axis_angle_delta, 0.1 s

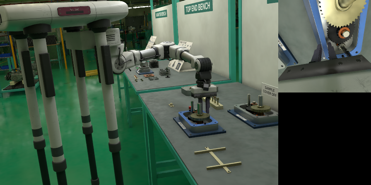R 514 -353 868, -4 -3 -100, -90 43 2, 21. Base. Camera -461 -1304 1309, 53 82 -23, 83 -56 -9

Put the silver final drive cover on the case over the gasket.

position: 0.0 0.0 1.4
base: 0.0 0.0 0.0
